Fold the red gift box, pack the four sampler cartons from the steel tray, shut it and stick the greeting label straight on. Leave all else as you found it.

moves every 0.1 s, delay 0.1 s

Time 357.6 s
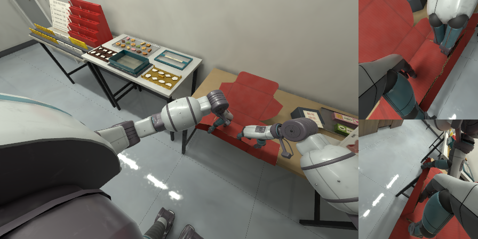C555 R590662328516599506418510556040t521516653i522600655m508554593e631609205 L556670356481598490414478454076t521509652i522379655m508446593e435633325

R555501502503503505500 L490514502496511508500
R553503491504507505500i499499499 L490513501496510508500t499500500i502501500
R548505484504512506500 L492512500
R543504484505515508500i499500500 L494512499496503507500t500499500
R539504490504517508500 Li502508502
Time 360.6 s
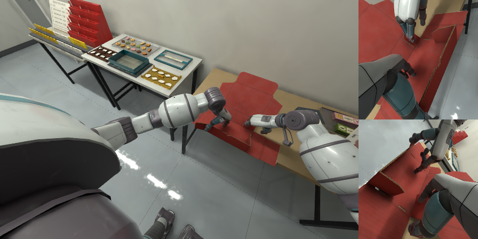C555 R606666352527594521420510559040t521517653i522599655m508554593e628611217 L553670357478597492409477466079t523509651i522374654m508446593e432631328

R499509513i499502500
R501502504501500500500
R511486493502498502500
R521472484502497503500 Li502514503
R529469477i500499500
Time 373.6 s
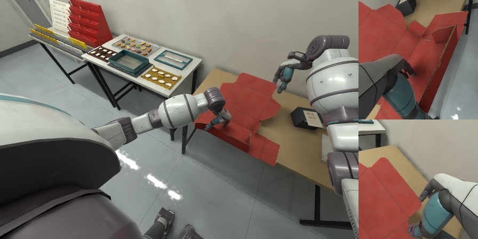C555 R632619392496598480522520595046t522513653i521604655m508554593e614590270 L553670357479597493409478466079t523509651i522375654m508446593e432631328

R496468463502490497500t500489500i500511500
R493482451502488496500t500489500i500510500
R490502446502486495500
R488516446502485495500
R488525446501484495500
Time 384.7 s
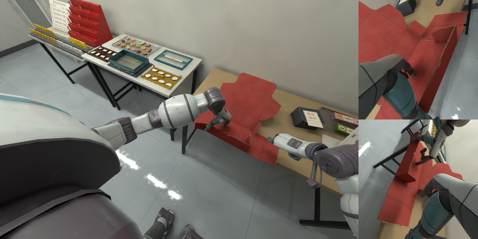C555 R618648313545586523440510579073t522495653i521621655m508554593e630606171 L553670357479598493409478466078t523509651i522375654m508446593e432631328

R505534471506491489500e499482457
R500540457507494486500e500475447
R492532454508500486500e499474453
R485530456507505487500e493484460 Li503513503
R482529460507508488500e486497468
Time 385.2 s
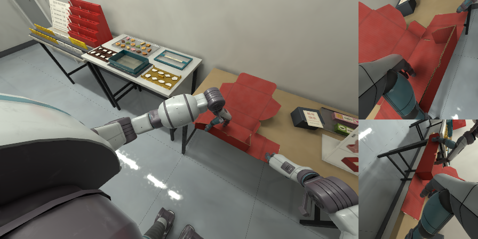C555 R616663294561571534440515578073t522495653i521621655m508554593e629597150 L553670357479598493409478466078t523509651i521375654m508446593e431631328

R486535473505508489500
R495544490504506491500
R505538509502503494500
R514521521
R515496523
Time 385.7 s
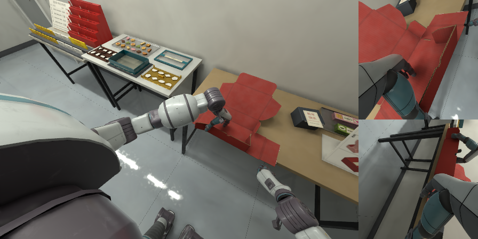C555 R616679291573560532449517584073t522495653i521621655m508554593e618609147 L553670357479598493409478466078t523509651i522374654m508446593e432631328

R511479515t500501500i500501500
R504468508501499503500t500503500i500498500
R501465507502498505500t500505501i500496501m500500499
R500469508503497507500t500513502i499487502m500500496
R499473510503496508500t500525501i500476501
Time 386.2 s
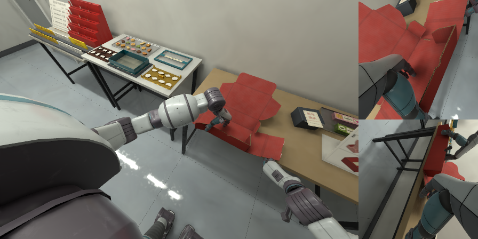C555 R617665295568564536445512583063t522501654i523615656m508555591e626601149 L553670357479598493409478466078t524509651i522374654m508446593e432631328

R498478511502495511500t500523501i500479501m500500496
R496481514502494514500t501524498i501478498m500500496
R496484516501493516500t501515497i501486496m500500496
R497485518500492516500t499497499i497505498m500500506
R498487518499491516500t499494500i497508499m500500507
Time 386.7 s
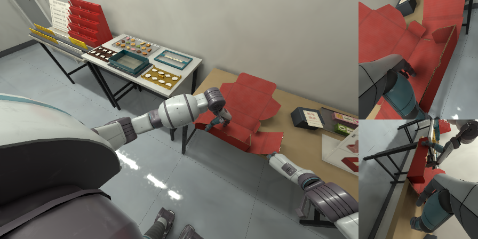C555 R614656302548576544435497576018t522530653i524584654m508554587e635588153 L553670357479598493409478466078t524509651i522374654m508446593e432631328

R499490518498491516500t499491500i496513499
R500492518497492516500t500499500i497507500
R500493520497493515500t500497500i497511500
R500495521497493514500t500494500i497513500e509494523
R499496522496493514500t500497500i497508500e503509522 Lt497500500
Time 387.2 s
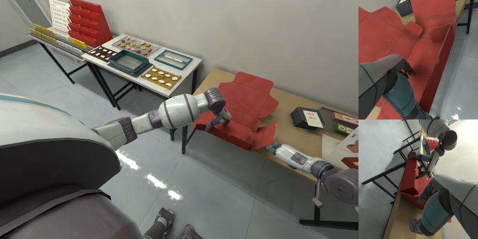C555 R612652310521586546427483566034t521521653i521598654m508555593e643577163 L553670357479597493409478465079t525509651i520372653m508446593e432631328

R499497525494492515500t500495500i498509500e497525525
R497496529493491516500t500497500i498506500e495531533 Li505515504
R496496532492490517500t500495500i499507500 Li506516504
R493497533491491516500t500502500i501496500
R490497534489492515500i501495500 Lt496499500i506515504
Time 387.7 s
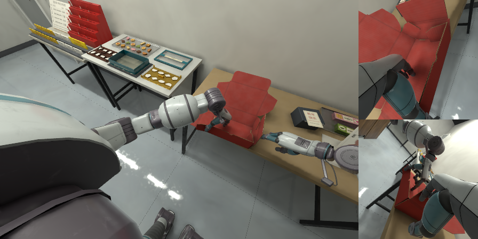C555 R609650321493592539423470557044t521516653i520606654m508555593e642587175 L553670357479597493409478465080t525510651i520372653m508446593e432631328

R487499534489493512500t500504500i501495500 Li506515504
R484502532490494509500t500499500i500499500
R479512529492496506500t501507499i501494500m500500499
R475524528494498504500t501519497i502484498m500500496e489516539 Lt495498500i506515504
R477528523495499503500t502531494i503474495e489514530 Li507515504
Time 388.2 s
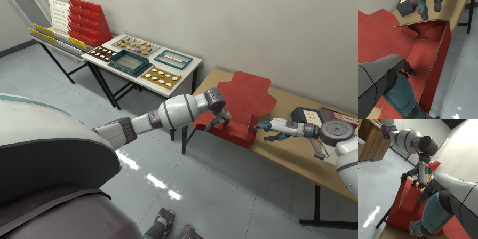C555 R599653336473594522423465553024t522526652i523588653m509555591e638599204 L553670357479598493409478464080t524510651i521372653m508446593e432631328

R487519513t499496501i498506501m500500502
Rt498488502i497516503m500500503
R496511503t497486502i497521503 Li507515504
Rt499491501i498516502m500500501
Rt500498500i498511501
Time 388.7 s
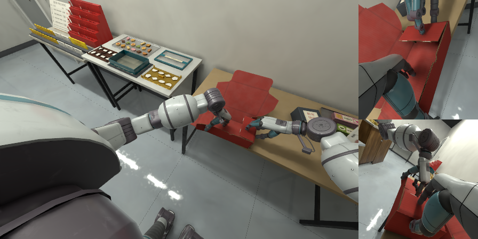C555 R597656339471594520423465554033t521521653i521595655m509555592e637600208 L553670357479598493409478464079t522509651i521373653m508446593e432631328

Rt500502500
Ri500501500
Rt500502500i500498500
Ri500496500
Ri501495500
Ri501501499
Rt501514498i502488499m500500498
Rt502526494i503475496m500499496
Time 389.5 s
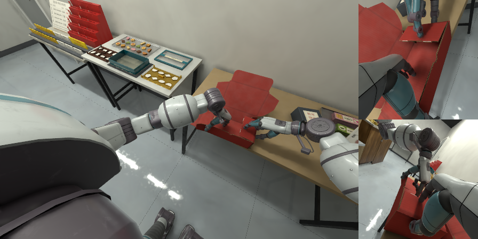C555 R596657339471594520423465554035t521523653i521602655m509554593e636601208 L553670357479598493409478464079t522509651i522374653m508446593e431631327

R500504501t503532492i505467494
Rt503529492i505472494m500500496
Rt502525494i502483497m500500496
Rt501517497i500495500m500500496
Rt501512498i500500501m500500496
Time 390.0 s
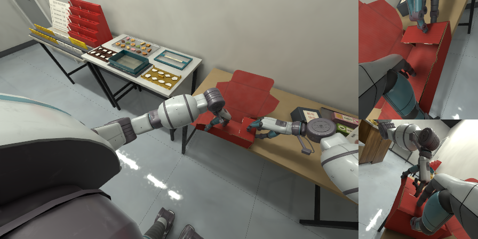C555 R597657339471594520424465554018t521530653i523582653m509554586e636601207 L552670357479598493409478464079t522509651i522374653m508446593e431631328

Rt501509499i500503501m500500496
Rt500506499i499506501m500500496
Rt500505499i499507501m500501497
Rt500504499i499508501m500501499
Rt500503500m500501502
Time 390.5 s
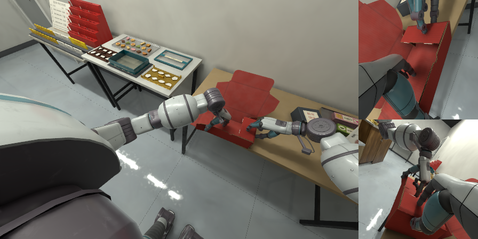C555 R597657339472594520423466554022t521529653i522588654m509555580e637601208 L552670357479598493409478464079t522509651i522374653m508446593e431631328

Rt500503500i499504501m500500504
Rt500503500m500500505
Rm500499504
Rt500503500i500501500m500500504
Rm500500503
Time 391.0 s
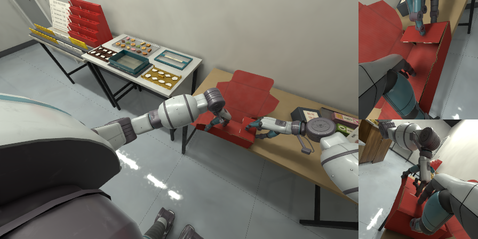C555 R597657339472594520423466554026t521527653i522593655m509555586e637601208 L553670357479598493409478464079t522509651i522374653m508446593e431631328

Rt500503500i500502500m500500503
hold
Rm500500502
hold
hold
hold
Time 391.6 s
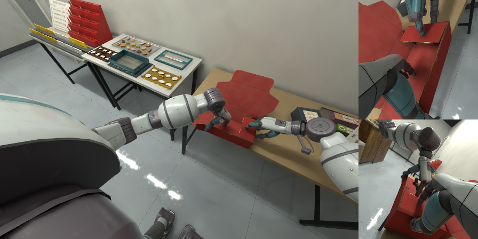C555 R597657339472594520423466554027t521526654i522594655m509554591e637601208 L553670357479598493409478464079t522509651i522374653m508446593e431631328

hold
Rm500500501
Rt500503500
hold
hold
hold
hold
hold
hold
hold
hold
hold
hold
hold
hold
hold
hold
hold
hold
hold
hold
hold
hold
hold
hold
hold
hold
Li505514504
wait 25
L497512497
L497500497
L497485498t498490504i503514504
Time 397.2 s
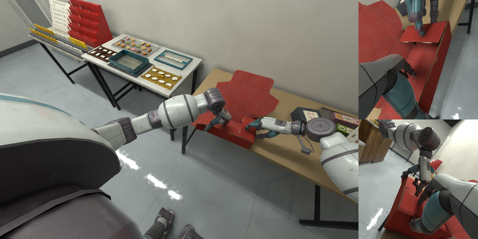C555 R597657339472594520423466554027t521526654i522594655m509554591e637600208 L552670357479597493409478464078t522509651i522374654m508446593e431631327

L499464501496501506500t500492503i498507501
L503447505498499503500t502496502i496501498
L508444510499495502500t501503499i497502497
L513448516499492501500t501504499
L516450522500489500500i499503499
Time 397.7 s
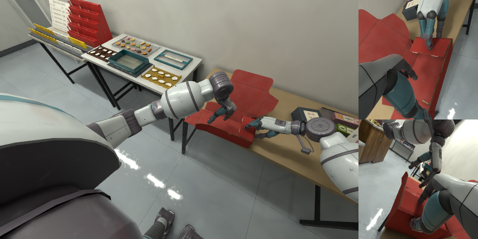C555 R596657339472594520423465554027t521528654i521597655m509554591e636601207 L554646359475596489412473460067t521504653i522388655m508446593e440624336

L517452524500488500500i500506500
L518452524501487499500i500510500
L518451524501487499500t500498500i500499500
L518453525501488499500t500484501i501510500m500500498
L520454527501489499500t500498500i500502500m501500500
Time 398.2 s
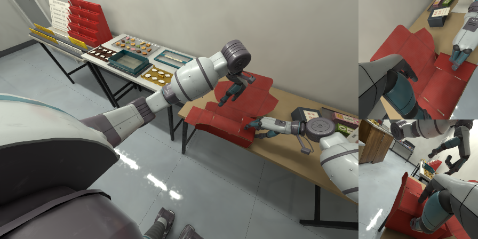C555 R596657339472594520423465554027t521528654i521597655m509554591e636601207 L563621371480597485423475442059t521500654i521396655m508446593e456615344

L524461531501491499500t500499500i500503500m500500501
L528468535501494500500t500500499i500501500m500500501
L531475539t500493500i500502500
L533479541t500490500
L534484543t500490500
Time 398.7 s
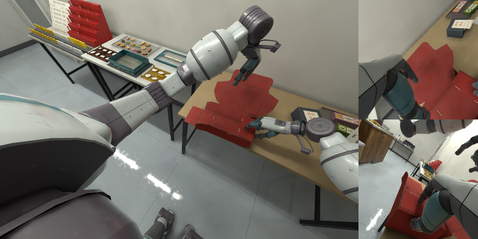C555 R596657339472594520423465554027t521528654i521597655m509554591e636601207 L578604389481597483428475435049t522493653i522401655m508446593e474599351

L533489545t500496500i500505499
L530501546t501484499i502518498m500500497
L525515543t500499500i500499500m500500499
L515532529t499500500i499494501m500500501e509496499
L504539511t500503500i499490501
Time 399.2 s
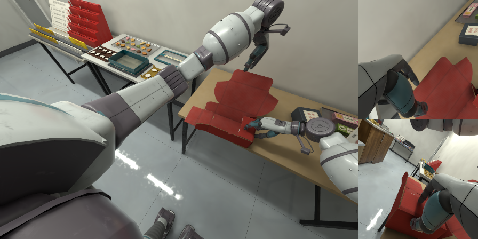C555 R596657339471594520423465554027t521529654i521597655m509554591e636601207 L591604409481597482429474435035t522482653i522407654m509446592e488587354

L494530492m500500501
L489512479t500499500
L485495469503504497500
L482489462504507495500
L480486457505510493500
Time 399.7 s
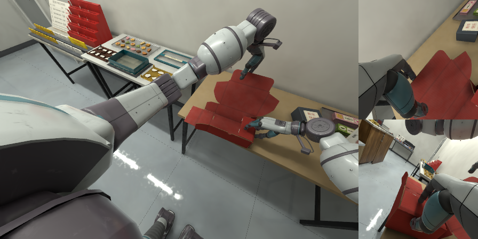C555 R596657339471594520423465554027t521529654i521597655m509554591e636601207 L587611401484598487426479437039t521483653i522401655m509446593e482595352

L478487454504511493500
L478490453504512493500
L478493452504512493500
L478498452503511493500
L479501455502510493500e465520489
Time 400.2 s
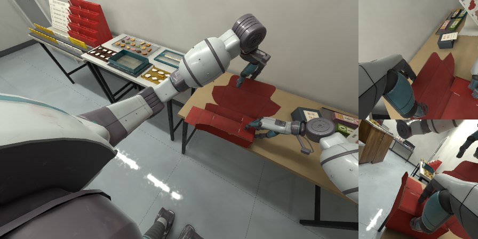C555 R596657339471594520423465554027t521529654i521597655m509554591e636601207 L577605378496600499413496451039t521483653i522401655m509446593e463608348

L486502471501507496500e477511493
L494501488
hold
hold
Li500500499
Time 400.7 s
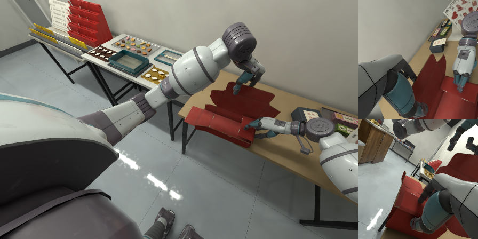C555 R596658339472594520423466554027t521529654i521597655m509554591e636601207 L572605368501600501409501458039t521483653i522401655m509446593e454614345

hold
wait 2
Li500501501
hold
hold
R500502501500499499500t501507498i501492499m500500499
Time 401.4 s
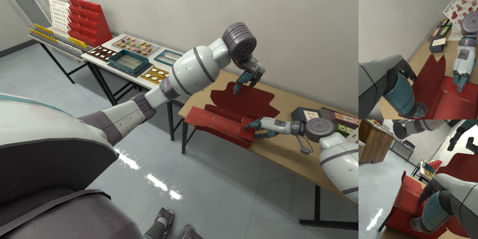C555 R596657339472594520423466554027t521529654i521597655m509554591e636601207 L572605368501600501409501458039t521483653i521401655m509446593e454613345

R499503503500498497500t502516496i502482497m500500497
R499504505499497495500t503525493i504473495m500500496
R499505506499497494500t502525493i504474495m500500496
R499505506498497494500t502520494i503481496m500500496 L500501500i500500499
R499505506498497494500t500512497i501489498m500500496
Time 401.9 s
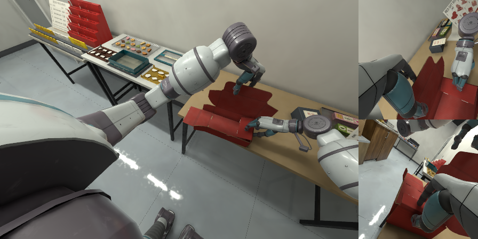C555 R596659341476595518419470551010t523539651i523584653m509554587e636600210 L572605368500600501409501458039t521483653i521401655m509446593e454613345

R499504506499497494500t499502501i499500501m500500496
R499505505499497494500t499497502i499505502m500500496
R499507506499498494500i499504501m500501497
R499508507499498494500t499497501i499504501m500501499
R500508506499498494500t500499500 L501500501i500501501
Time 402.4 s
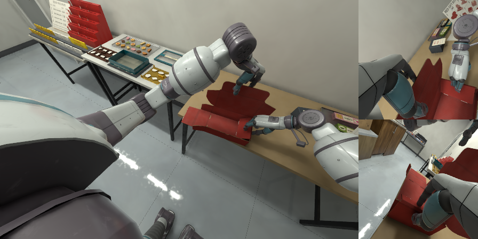C555 R596660343485598515414480547011t522539653i523585654m509555581e636599216 L572606368500600501409501458040t521483653i521400654m509446593e454614345

R500507503499498493500t500502500i500499500m500499501
R500508501500500491500t500502499
R500509500500501490500
R500510500500501489500t500501499
R501512499500500489500t501500500i500501500
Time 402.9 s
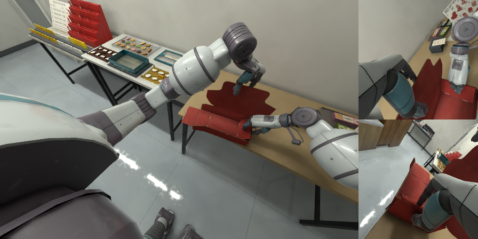C555 R596662344499599515412492546011t522539652i523585654m509554582e637596218 L572605368501600501409501458040t521483653i521401655m509446593e454614346

R501513499499500489500
R502512499i500499500
R502510499499501496500t499499501i500500501m500500511
Rt499503499i500497500m500500509 Li501501499
Rm500501504
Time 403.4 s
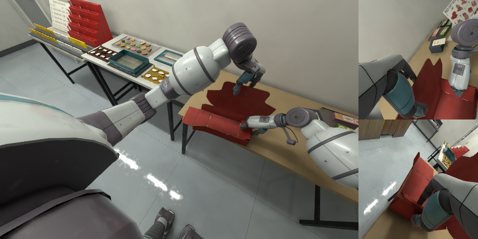C555 R596664344508598515412500547014t522537653i522589654m509554590e638595219 L572605368501600501409501458039t521483653i521401655m509446593e454614345

R504507499t500503499m500501498
Rm500500497 Li500501500
Ri500495500 L500498500500501500500
L494486497501504500500
L485473493502507501500
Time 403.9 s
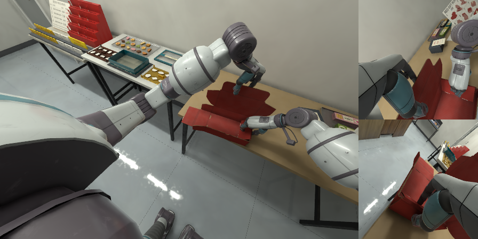C555 R596664344508598515412500547013t522538652i522589654m509554587e638595219 L572605368501600501409501459039t521483653i521401654m509446593e454613345

L473477486504512502500
L464495480504516503500
L465517482504519502500i500499500
Rt501502500 L474530489503520502500
L485543496502520501500
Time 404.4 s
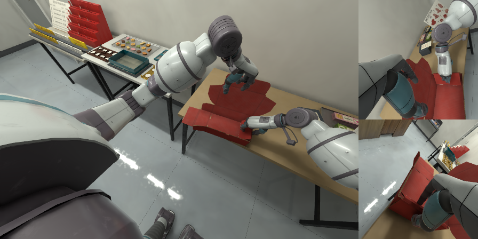C555 R596664344509598515412501547013t522537653i522588654m509554587e638595219 L556603360500600510401501486039t521483653i522401654m509446593e438612346

L494551502501520501500
Rt501503499 L498556505501520501500
Rm500500499 L499556507501520500500
L499557507501519500500
Rm500500499 L499558507501518500500
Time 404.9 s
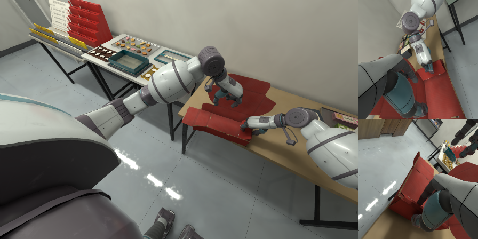C555 R596664344509598515412501547013t522538652i522587654m509554586e638595219 L554627362502599512402500518039t521483653i522401654m509446593e429617342

Rm500500499 L500558506501514499500
Ri500497500 L501559506501510499500
L503558507501507500500e502515486
Re501498501 L504557507500506500500
L503553506500504500500
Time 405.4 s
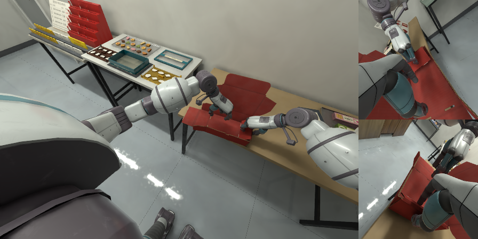C555 R596664344509598515412501547013t522537652i522587654m509554585e638595219 L555659365505599513408500539039t521483653i522401654m509446593e427624334

L501546504500503500500
L500536502
L500527501
L500516500
L499515500
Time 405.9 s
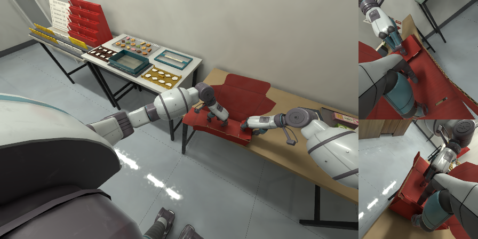C555 R596664345509598515412501547013t522538652i522588654m509554585e638595220 L556673367506599513409500541040t521484653i521402654m509446593e429627332

Li500499501
Rt501502500i500496500
R502507500499499499500 Lt501499500
R501509503500498495500m500500501 L500515501500500501500
R500511507501496490500m500500502 Lt502499500i501498501
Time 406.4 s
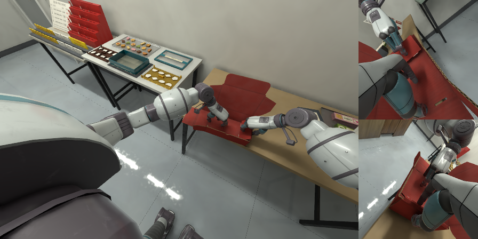C555 R596665345511598516411502546013t522537653i522587654m509554586e638595220 L556673367507599513409501541040t520484653i521402654m509446593e428627332

R499513509501495488500
R500513511502495488500t500505499m500500502 Lt502498501
R503511508501497492500i500497500 Li501497501
R506509505501499497500t498509498 Lt503498501
R509508502i501495500 Li501497501
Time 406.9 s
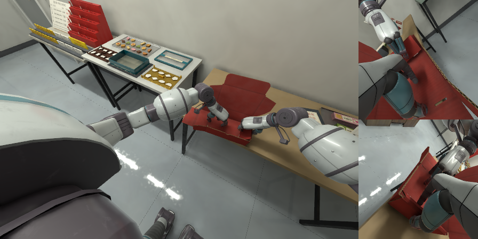C555 R596666347523595520409513540018t524532654i522588654m509554588e638594224 L556673367507599513409501541040t520484653i521402655m509446593e428627332

R510508502500501501500 Lt503498500
Li501496500
R507508503t498506499i500495500m500500499 Lt503498500
hold
R506508503500500499500
R507507503500500502500i501494499m500500501 Lt504498500i502497501
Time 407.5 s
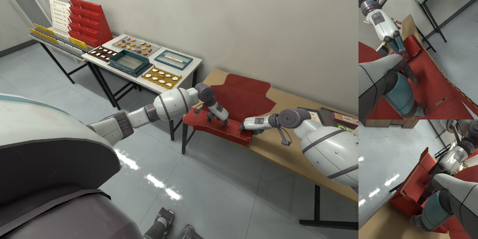C555 R597666347521596521409511540016t524535653i522590655m509554587e638594222 L556673367507599513409501541039t521483653i521401654m509446593e428627332

R509505503501501506500 L500515501
R509504503502501508500 Li502496501
R509502502502501508500
R508501502502501509500
R507499502502501509500
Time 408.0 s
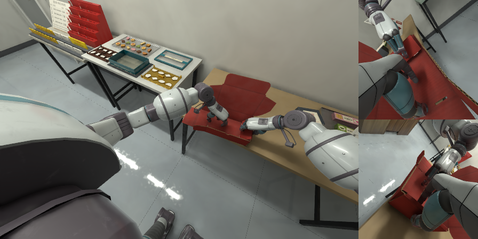C555 R597666346509597524409499541015t523537653i522591655m509554588e637597218 L556673367507599513409501541039t522483653i522401655m509446593e428627332

R506500502502500506500t500502499 Li500497500
Lt502499500
hold
Lt502499501
Ri500495499
